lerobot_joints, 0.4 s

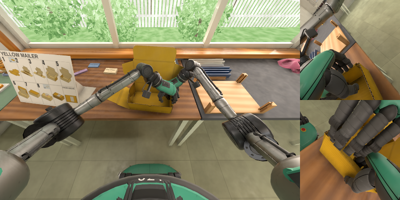R joints 48 20 -31 70 64 -93 -75, 533 -137 810, 1 -12 -99, -14 98 -13, 4, tips 15 39 123, 20 59 125, 5 56 124, -12 51 120, -27 57 109. L joints 57 17 -60 89 74 -68 -42, 455 -96 874, 8 -8 -99, 11 99 -7, 42, tips 15 -19 124, 21 -77 126, 4 -74 125, -13 -76 122, -28 -78 109. Torso joints 255. Base. Head 0 45. Camera 127 0 1301, 62 0 -79, -1 -100 0
{"right_j1.pos": 48.2, "right_j2.pos": 20.3, "right_j3.pos": -30.7, "right_j4.pos": 70.1, "right_j5.pos": 64.2, "right_j6.pos": -93.3, "right_j7.pos": -74.7, "right_grip.pos": 4, "right_thumb_x.pos": 15.3, "right_thumb_y.pos": 38.7, "right_thumb_z.pos": 122.5, "right_index_x.pos": 20.3, "right_index_y.pos": 59.4, "right_index_z.pos": 124.6, "right_middle_x.pos": 4.6, "right_middle_y.pos": 55.9, "right_middle_z.pos": 123.7, "right_ring_x.pos": -11.7, "right_ring_y.pos": 51.5, "right_ring_z.pos": 119.7, "right_little_x.pos": -27.4, "right_little_y.pos": 57.2, "right_little_z.pos": 109.5, "left_j1.pos": 57.5, "left_j2.pos": 16.9, "left_j3.pos": -59.7, "left_j4.pos": 89.3, "left_j5.pos": 74.3, "left_j6.pos": -68.5, "left_j7.pos": -42.0, "left_grip.pos": 44, "left_thumb_x.pos": 15.2, "left_thumb_y.pos": -18.6, "left_thumb_z.pos": 124.2, "left_index_x.pos": 21.1, "left_index_y.pos": -77.0, "left_index_z.pos": 126.0, "left_middle_x.pos": 3.9, "left_middle_y.pos": -73.9, "left_middle_z.pos": 124.7, "left_ring_x.pos": -12.6, "left_ring_y.pos": -75.8, "left_ring_z.pos": 121.5, "left_little_x.pos": -27.5, "left_little_y.pos": -77.5, "left_little_z.pos": 109.2, "t1.pos": 254.9, "forward.pos": 0.0, "left.pos": 0.0, "turn_left.pos": 0.0, "pan.pos": -0.4, "tilt.pos": 45.4}

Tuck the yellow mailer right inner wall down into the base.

{"right_j1.pos": 48.5, "right_j2.pos": 20.2, "right_j3.pos": -30.9, "right_j4.pos": 69.5, "right_j5.pos": 64.0, "right_j6.pos": -93.2, "right_j7.pos": -75.0, "right_grip.pos": 0, "right_thumb_x.pos": 11.9, "right_thumb_y.pos": 40.3, "right_thumb_z.pos": 122.1, "right_index_x.pos": 20.6, "right_index_y.pos": 55.1, "right_index_z.pos": 123.3, "right_middle_x.pos": 4.7, "right_middle_y.pos": 57.7, "right_middle_z.pos": 124.5, "right_ring_x.pos": -12.5, "right_ring_y.pos": 53.2, "right_ring_z.pos": 120.2, "right_little_x.pos": -27.5, "right_little_y.pos": 57.1, "right_little_z.pos": 109.5, "left_j1.pos": 57.5, "left_j2.pos": 16.6, "left_j3.pos": -60.3, "left_j4.pos": 88.6, "left_j5.pos": 73.7, "left_j6.pos": -68.7, "left_j7.pos": -42.1, "left_grip.pos": 43, "left_thumb_x.pos": 15.3, "left_thumb_y.pos": -18.4, "left_thumb_z.pos": 124.2, "left_index_x.pos": 21.2, "left_index_y.pos": -73.2, "left_index_z.pos": 125.1, "left_middle_x.pos": 4.0, "left_middle_y.pos": -77.0, "left_middle_z.pos": 125.9, "left_ring_x.pos": -12.6, "left_ring_y.pos": -75.6, "left_ring_z.pos": 121.5, "left_little_x.pos": -27.5, "left_little_y.pos": -77.4, "left_little_z.pos": 109.2, "t1.pos": 254.5, "forward.pos": -0.1, "left.pos": -0.1, "turn_left.pos": 0.0, "pan.pos": -0.4, "tilt.pos": 45.4}
